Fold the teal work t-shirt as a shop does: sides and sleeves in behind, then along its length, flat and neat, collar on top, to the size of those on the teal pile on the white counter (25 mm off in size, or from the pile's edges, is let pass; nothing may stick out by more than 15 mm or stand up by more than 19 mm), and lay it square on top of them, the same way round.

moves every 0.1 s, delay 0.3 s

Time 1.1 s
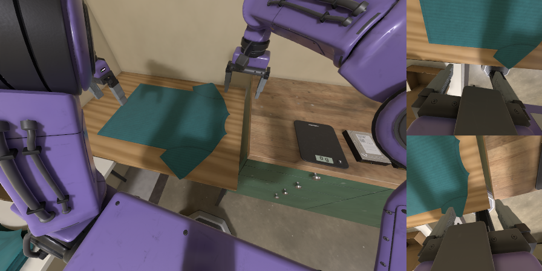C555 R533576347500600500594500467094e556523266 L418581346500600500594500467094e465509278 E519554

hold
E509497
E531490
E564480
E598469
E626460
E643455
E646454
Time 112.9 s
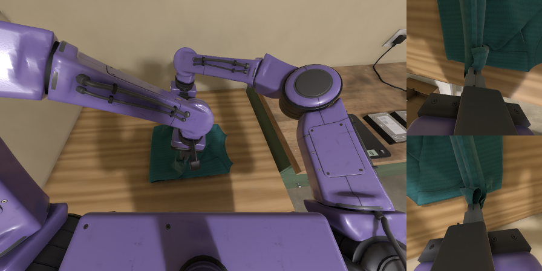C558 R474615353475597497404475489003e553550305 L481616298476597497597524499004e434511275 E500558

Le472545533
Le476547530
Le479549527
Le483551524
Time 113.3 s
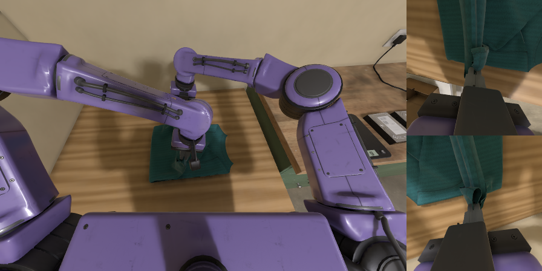C558 R474615353475597497404475489003e554550305 L482616298476597497597524499004e422523287 E500558

Le486551521
R504503500500500501500 L504503500500500501500e498540517
R510507500500500503500 L509508501499501503500e511524514
R517513500500499505500 L516513502499501505500e525511513
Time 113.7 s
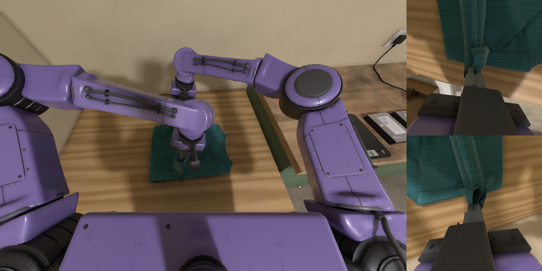C558 R474615353475597497404475489003e554550305 L482616298476597497597524499004e414539297 E500558

R522516500500499506500 L521516502499502506500e534506512
R525519501499499507500 L524518502499502507500e539507512
R526520501499499508500 L525520502498502507500
R526522502499498508500 L525521503498502508500
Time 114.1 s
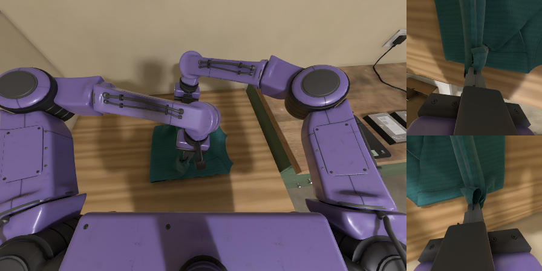C558 R478619353471596497405471488003e560552305 L486620299471596496596529498004e419550304 E500558

R527523501500498508500 L526523503498503508500
R527524501500499509500 L526523503499503508500
R527524501500499509500 L526524502499503508500e546514502
R526523501500499509500 L524523502499502508500e544516500
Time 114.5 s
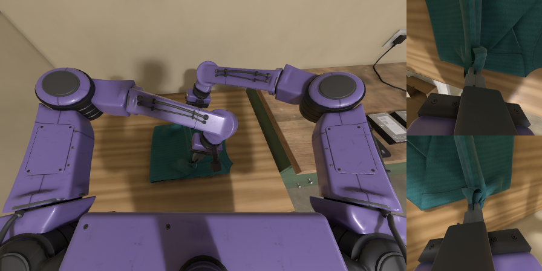C558 R486625354464593496408463487003e569555306 L493626300463593495593536495004e430552306 E500558

R524522501500499509500 L523523502498502508500e541517498
R522521501500499508500 L521521502498502508500e538516496
R520520500499499507500 L520519502498502507500e534517495
R517517500500499507500 L517517501499502506500
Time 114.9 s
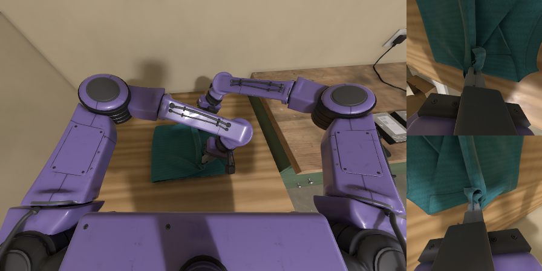C558 R495633354454589495412454486003e581561305 L502634301454589495589545492004e446556307 E500558

R515515500500499506500 L514515501499502505500
R510511500 L509511500
L505505500500501502500
R501501500500500501500
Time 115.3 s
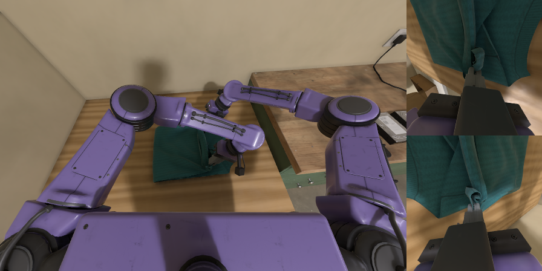C558 R502640354447584494417446485003e589568303 L508641301447584494584553489004e459562305 E500558

R499500500
L499500500
R500500500
hold
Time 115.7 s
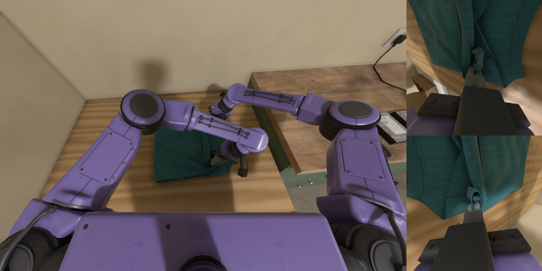C558 R504642354444583494418444484003e591571302 L510643301445583494583555488004e463564304 E500558

L500500500
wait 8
R503502500 L501502500
R505504500 L502504500
R508506500 L503506499
R509507500 L503507499
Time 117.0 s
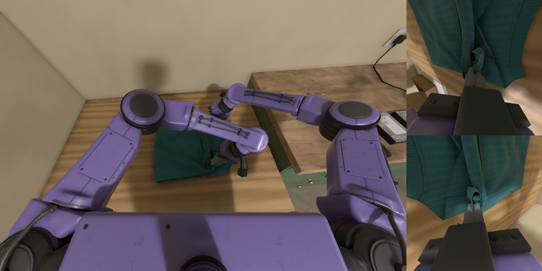C558 R504642354444583494419444484003e591571302 L510643301445583494583555488004e463564304 E500558

R509507500 L503508499
R507506500500500500527 L501506500500500500526
R500501499 L496501500
R493495498500500500540 L491495501500500500534
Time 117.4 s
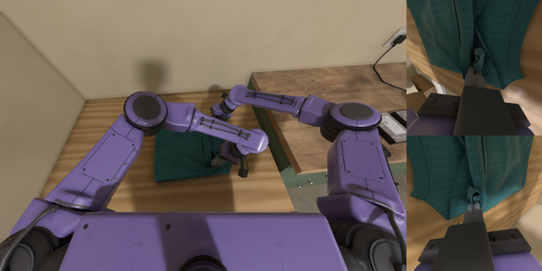C558 R506644354444583494419444484003e593572301 L511645301444583494583555488004e464565304 E500558

R488492497500500500520 L487492502e488494504
R487491497500500499508 L488491502500500499504e485496505
R492494497500500494500 L492494501501499494500
R498496497501500488504 L498496501502498489503
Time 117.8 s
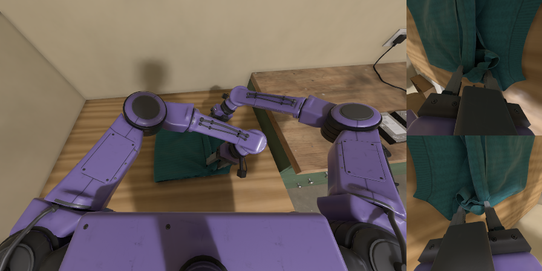C558 R506644354444583494419444484050e593572301 L509645301444583494583555488050e464566304 E500558

R502498497502500484500 L502499500502497485500
R503499497502501482504 L503499501502496483504
R504500496502501482500e480481505 L503500501502496482500e464509507
R504501496502501482503e478483505 L503501501503497482504
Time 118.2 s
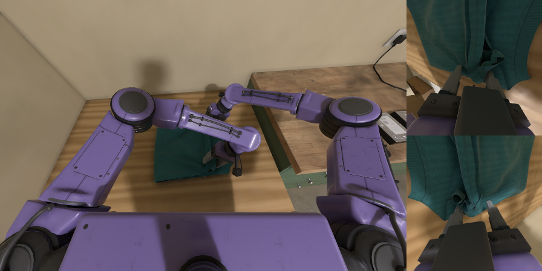C558 R504643353451587495414451484057e590568302 L507643302451587495587548490057e457565306 E500558

R504502496502501482500e476482504 L503502500503497482500
R503502497502501482504e472482504 L503503500503497482503
R504504497502501482500 L502504501503496482500
R503505497502501482503 L502505501503497482504
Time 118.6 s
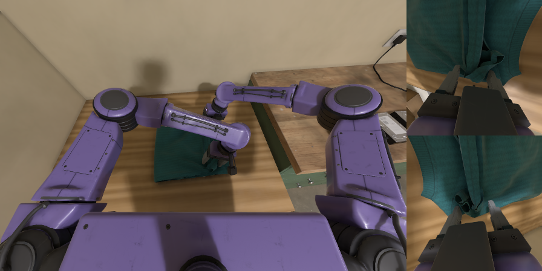C558 R505642352470595497406470484064e583561304 L509643302471596496596529495065e446567309 E500558

R503506496502501482500 L502505501502497482500
R502506496502501482504 L502506501502497482503e465522495
R502507496502500482500 L501507501503496483500e463524493
R502507497502500483500 L502507501503497484500e467524492
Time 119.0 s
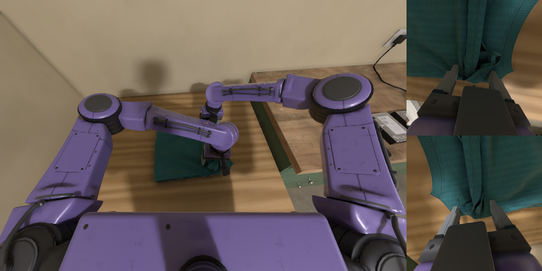C558 R506644351491600499401491485071e574555305 L509644303492600498600508499072e434571309 E500558

R509506498501500488500 L509506501502498488500e487514496
R518503500 L518503502e505509500
R525501502 L526501503e521503504
R529500503 L530500503e527501505
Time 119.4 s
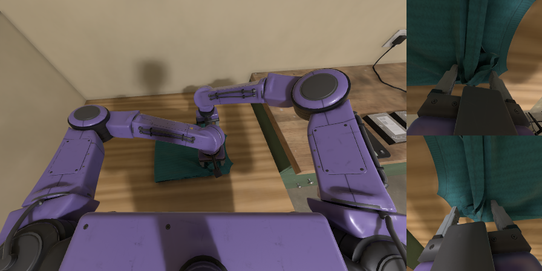C558 R507647349512599502402512486075e563553306 L510647303512599501599488503075e422579307 E500558

R528501503 L529500503e528503504
R526500503500500499500 L527500503
R526500503 L527499503
R526500503 L528500503
